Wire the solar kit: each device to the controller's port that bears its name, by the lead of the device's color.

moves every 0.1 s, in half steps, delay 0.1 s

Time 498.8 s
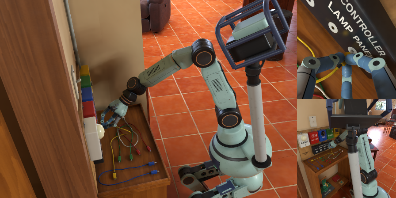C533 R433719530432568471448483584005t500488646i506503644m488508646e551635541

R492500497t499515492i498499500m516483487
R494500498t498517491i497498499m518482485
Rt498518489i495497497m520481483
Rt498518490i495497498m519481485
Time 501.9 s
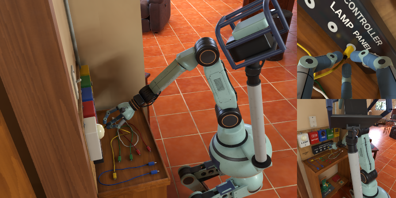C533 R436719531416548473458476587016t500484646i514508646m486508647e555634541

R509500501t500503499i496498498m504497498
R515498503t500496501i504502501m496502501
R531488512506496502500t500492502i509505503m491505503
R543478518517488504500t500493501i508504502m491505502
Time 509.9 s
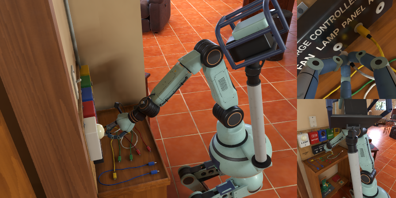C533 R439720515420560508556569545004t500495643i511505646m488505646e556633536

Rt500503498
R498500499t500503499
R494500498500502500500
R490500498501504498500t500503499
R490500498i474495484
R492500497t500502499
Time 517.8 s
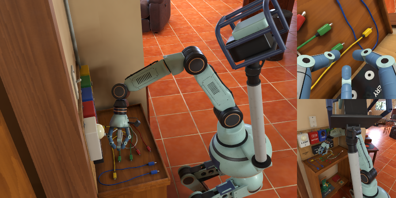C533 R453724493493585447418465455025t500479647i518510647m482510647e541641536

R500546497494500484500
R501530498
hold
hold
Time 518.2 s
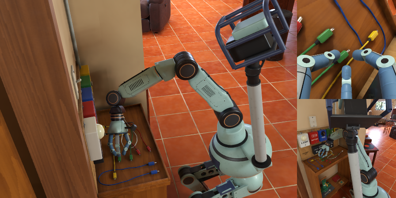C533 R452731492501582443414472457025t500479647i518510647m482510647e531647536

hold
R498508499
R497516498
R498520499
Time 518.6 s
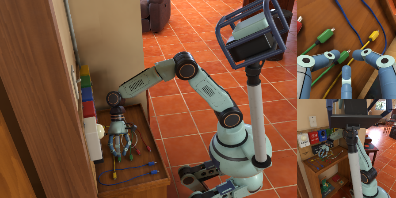C533 R452733492501582443414471457025t500479647i518510647m482510647e531647536

R500520500
R500516500
R500512500
hold
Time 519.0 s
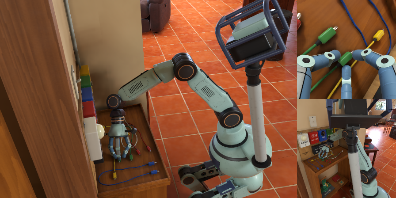C533 R452736492501582443414471457025t500480646i518510647m482510647e530648536

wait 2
R498504499t500503501i495498500m504497500
R498502499
Rt500504501i495497500m504497500
Rt500504500i495497500m504497500
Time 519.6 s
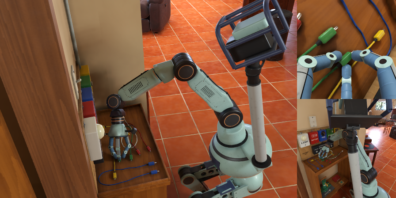C533 R452736492501582443414472457018t500483646i515509647m485509647e530648536

R500504500t500505500i495497500m504497500
Rt500499500i495497500m500500499
Rt500501500i499499500m502498499
Rt500505497i493496496m508495496
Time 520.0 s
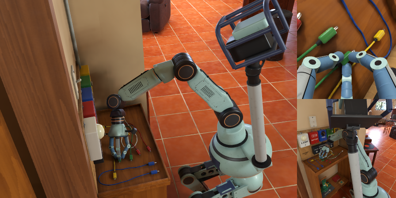C533 R452736492501582443414471457012t500486647i511507647m487508648e530648536

R500506500t500507497i492495495m509494496
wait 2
Ri493496497
hold
R501502498
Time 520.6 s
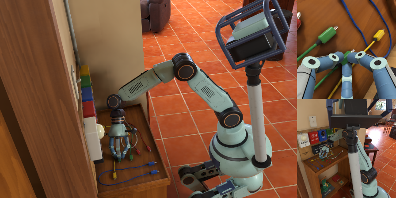C533 R452736492501582442414471457010t500486647i509505646m488508647e530648536

R503492500
R503478500
R504464501t500507497m509493495
R507460500t500508496i497498498m510492494
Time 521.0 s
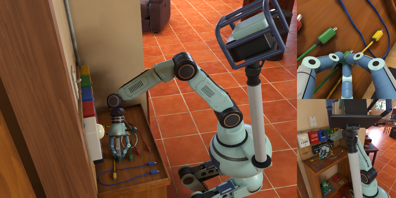C533 R452735492501582443414471457007t500487647i506503645m488508647e531648536

R506474502t500509496i497498498m511491494
R502492501i496498497m511490493
Ri497498498
hold
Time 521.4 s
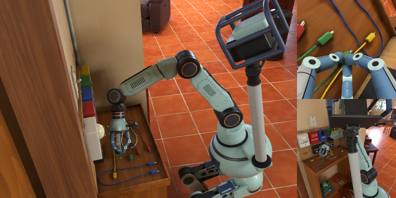C533 R454729492501582443414471457005t500487646i505503644m489508647e533646536

Ri499499499
R500496500t500511494i497498498m512488491
R501476506499502504500t500513494i495497497m514487490
R500454514498510510500t500513493m514486489
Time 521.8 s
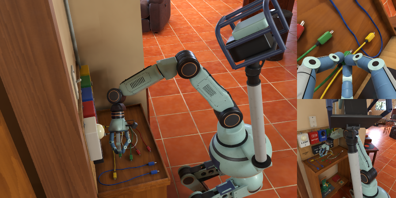C533 R454728492501582443414471457005t500487646i504502643m489508647e533646536

R499440536495528511500
R498438562492548511500m514485489
R497454581487564508500t499514492i495497497m515484488
R497470591484576506500
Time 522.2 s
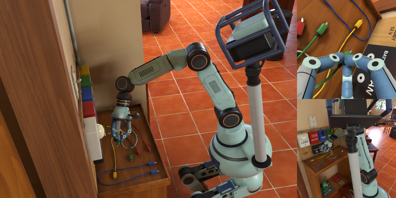C533 R452715502479578441409462482004t500487646i504502643m489508647e545638539

R495486594482580502500t499515491i493496496m517483486
R494494596478582499500t499517491i492495495m519482485
R489500595475578497500t499518490i491494494m520481483
R484504592475574497500t499518490i492495495
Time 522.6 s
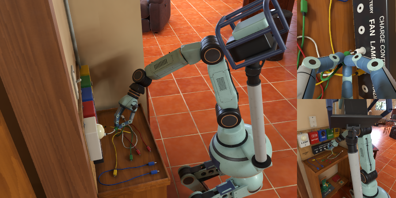C533 R450712523446569452417464542003t500488646i503502643m489508647e561632540

R472512588478570497500t499518490m520480483
R462516578481560496500
R449524559484544498500t499518490i494496496
R442526537488530499500
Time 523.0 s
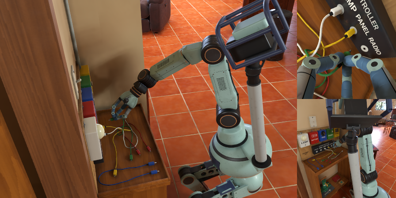C533 R443715542429564471446477581003t500487646i502501643m489507647e562631541

R447524516494514498500t499518490i495497497m519481483
R460516501t499518489m519480483
R478508497t499516491i499499500m516482486
Rt499513493i502501502m513484489
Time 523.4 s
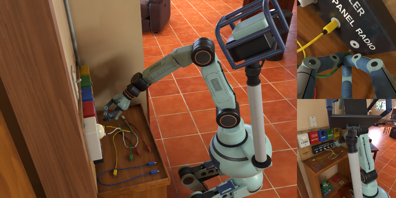C533 R433719545427564475454481587003t500487646i502501643m489507646e552635543

Rt499513493m514484489
R500500500t499515492m515483487
R500500500499500502500t499515492
R496500499499498504500t499515492i500499500
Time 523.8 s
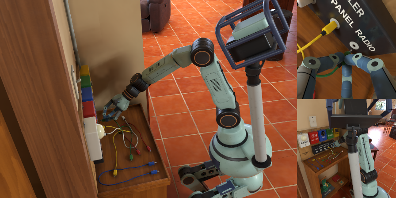C533 R433719545427564475454481587005t500487646i504502644m489507646e551635543

R493500500498496506500t499515492
R491500499498494506500t499514492
R492500497500494507500t499514492i499499499
R492500497t499514492
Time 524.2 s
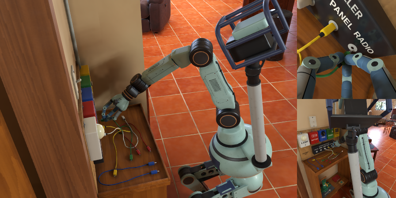C533 R431719544425560472452480585005t500487646i505502645m489507646e550636543

R491500499t499515492
R491500499t499515492
R492500497t499515492
R492500497t499515492m516483487
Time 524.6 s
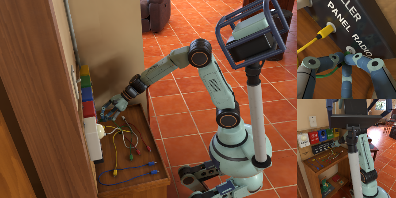C533 R430719544425559472452479585005t500487646i504502644m489507646e549636544

R491500499499500502500t499517491i497498499m517482486
R491500499t498518490i495497498m519481485
Rt498519489i495497497m519481484
Rt498519489
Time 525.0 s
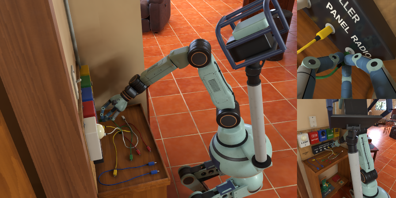C533 R429719544424559472452479585004t500487646i504502644m489507646e548637544

Rt498519489i496497497
Rt498520489i495497497m520480483
R494502498t498520488i495496496m521480482
R490504498t498521487
R488506496t498521487m521479481
R488506496t498521488i495496497
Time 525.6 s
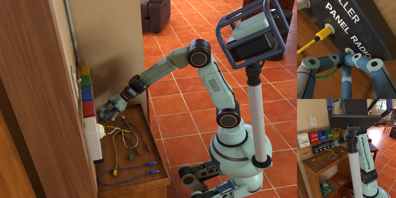C533 R429719544424559472452479585004t500487646i503502643m489507646e548637544

R486506495t498521488i496497498
R483506496t498521488
R483506496t498521487
Rt500514493i487493491m518490489
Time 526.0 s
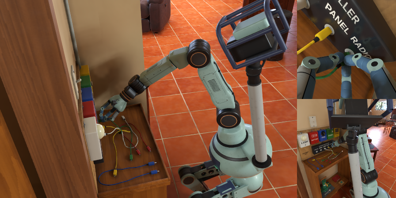C533 R428719544424559472452479585004t500487646i503502643m489506646e547637544

R497502500t500505498i495498497m507496497
R503500502t500499500i501500500m499500500
R503500502t500497500i503502500m497500500
R506500502
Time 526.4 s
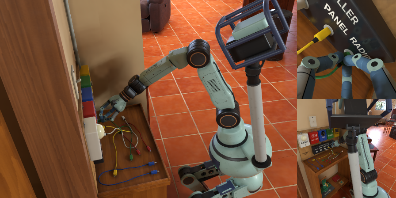C533 R428719544424559472452479585006t500485647i503501643m488508647e547637544

R510500502498500503500
R513500502499502509500
R513502502496502512500
R516502502496502512500t500501500i504502501m501500500
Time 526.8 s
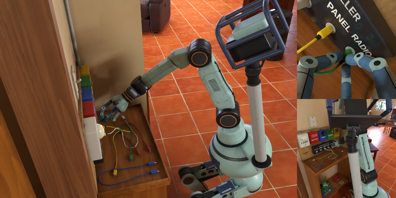C533 R430719544422555472453478586010t500484646i506503643m486508646e549636544

R515502503496504512500i506503502m500501500
R513500502498504510500t500500501i506504502
R508502503500502507500t500499500i505503502
hold
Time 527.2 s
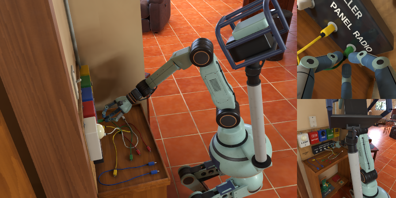C533 R433719545417548472457476587014t500484647i511507645m486508646e551635543

hold
hold
R502500501t500501500
R503500502i499499499m502499499
R509500501499500502500i499500500m501499500
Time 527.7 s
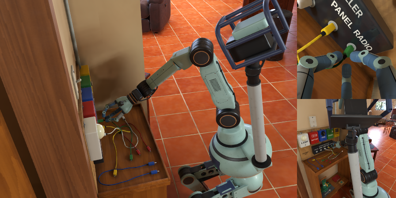C533 R433719545416547472458476587016t500484646i514508646m486508646e551635543

R516498502t500497500i503502500m498501500
R534490500502500501500t500495500i505503501m495502501
R550478491503498500500
R556472459510488497500
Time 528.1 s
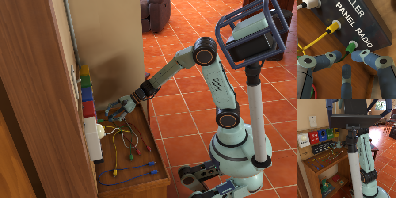C533 R437718545416547473458475587020t500482646i515509646m485509646e554634543

R552474426513476495500m499501500
R538480407518466495500
R523486398521460495500
R509492394523454495500
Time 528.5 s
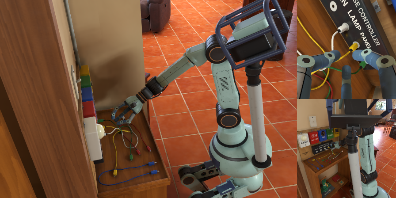C533 R449713529423552463442467574025t500480646i518510647m482510647e566630540

R503496392523450495500
R497500393523450495500
R497502390523448495500
R496508392522448493500
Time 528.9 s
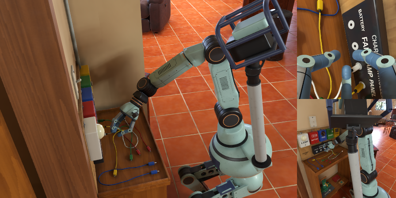C533 R450712505441563449419459542025t500479646i518510647m482510647e563631540

R494514393520448492500
R495526396520450489500
R494540401520454489500
R496554419516466487500
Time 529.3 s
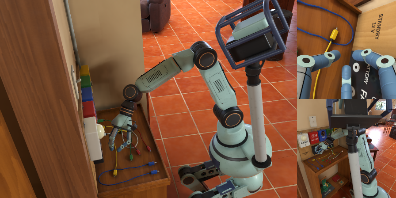C533 R449717482467575443408461503025t500479646i518510647m482510647e550636537

R497562442509478487500
R497556469505488489500
R499544487503496492500
R501524496
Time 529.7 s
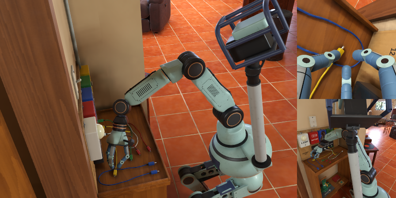C533 R449729471482582445406470486025t500479646i518510647m482510647e537644530

R500510500498500499500
hold
hold
R500506500
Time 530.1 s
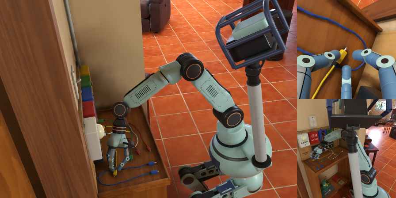C533 R449732471483582445405471486025t500479646i518510647m482510647e535645530

R498514499
R497518500501500498500
R500518500
R500514500
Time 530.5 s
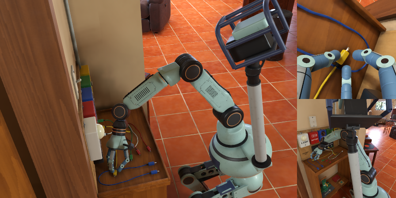C533 R449734471483582445405472486025t500479646i518510647m482510647e534646529

R500510500
R500506500
hold
Rt500499501
hold
Rt500503501i496497500m503497500
Rt500504501m504497500
